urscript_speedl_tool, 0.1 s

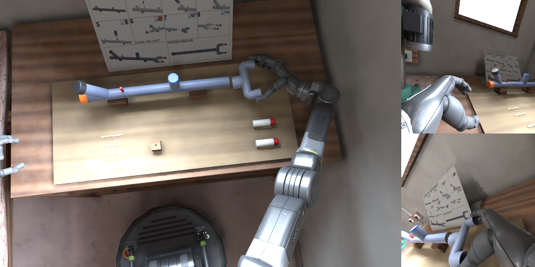R 174 944 377, -95 29 -10, -12 -2 99, 96, tips 15 -21 118, 21 115 119, 4 118 120, -12 109 121, -28 106 101. L -523 909 134, 74 57 36, 19 33 -92, 57, tips 15 -11 124, 24 -83 126, 7 -83 125, -10 -40 66, -21 -39 59. Base. Camera 1019, 1 98 21, 100 -1 0

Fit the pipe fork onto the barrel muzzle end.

speedl(in_tool([0.012, -0.005, 0.018, -0.17, 0.43, 0.09]), a=5) # right
rq_move(0) # right
set_thumb([0.000, 0.000, 0.000]) # right
set_index([0.000, 0.000, 0.000]) # right
set_middle([0.000, 0.000, 0.000]) # right
set_ring([0.000, 0.000, 0.000]) # right
set_little([0.000, 0.000, 0.000]) # right
speedl(in_tool([0.000, 0.000, 0.000, 0.00, 0.00, 0.00]), a=5) # left
rq_move(102) # left
set_thumb([0.000, 0.000, 0.000]) # left
set_index([0.000, 0.000, 0.000]) # left
set_middle([0.000, 0.000, 0.000]) # left
set_ring([0.000, 0.000, 0.000]) # left
set_little([0.000, 0.000, 0.000]) # left
set_base([0.000, 0.000, 0.00])
